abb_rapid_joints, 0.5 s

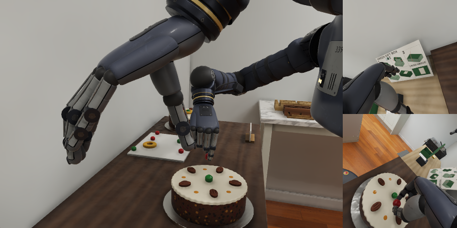R joints 55 38 -67 116 84 -69 -31, 386 -31 140, 0 0 -100, -17 99 0, 7, tips 15 30 124, 16 60 125, 7 44 67, -10 41 59, -22 40 54. L joints 66 86 -47 123 70 -85 53, 457 405 330, 0 0 -100, -95 -31 0, 96, tips 15 12 123, 21 -106 124, 4 -106 125, -13 -107 122, -28 -104 102. Torso joints 792. Base. Camera 371 680 440, 16 -95 -26, -98 -17 1
T_ROB_R: MoveAbsJ [55.0,37.8,-67.0,116.0,83.9,-69.2,-31.2], vmax, fine, tool0;
T_ROB_R: g_MoveTo 7.0;
T_ROB_R: Set_thumb [15.3,30.3,124.5];
T_ROB_R: Set_index [15.5,60.4,125.3];
T_ROB_R: Set_middle [6.9,44.2,66.6];
T_ROB_R: Set_ring [-9.9,41.3,59.3];
T_ROB_R: Set_little [-21.9,40.4,53.8];
T_ROB_L: MoveAbsJ [66.2,86.3,-46.6,123.5,69.7,-84.9,52.8], vmax, fine, tool0;
T_ROB_L: g_MoveTo 96.0;
T_ROB_L: Set_thumb [15.1,12.0,123.1];
T_ROB_L: Set_index [21.1,-105.7,124.2];
T_ROB_L: Set_middle [4.0,-106.2,125.3];
T_ROB_L: Set_ring [-12.5,-106.9,121.5];
T_ROB_L: Set_little [-28.1,-104.4,102.2];
Set_torso [792.0];
Set_base [0.0,0.0,0.0];

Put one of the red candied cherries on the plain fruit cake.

T_ROB_R: MoveAbsJ [54.6,24.7,-73.3,115.6,77.0,-70.0,-26.9], vmax, fine, tool0;
T_ROB_R: g_MoveTo 0.0;
T_ROB_R: Set_thumb [15.9,35.8,123.1];
T_ROB_R: Set_index [16.2,55.0,123.7];
T_ROB_R: Set_middle [6.8,44.1,67.1];
T_ROB_R: Set_ring [-10.0,41.0,59.9];
T_ROB_R: Set_little [-21.4,40.4,54.0];
T_ROB_L: MoveAbsJ [66.2,86.2,-46.6,123.5,69.7,-85.0,52.8], vmax, fine, tool0;
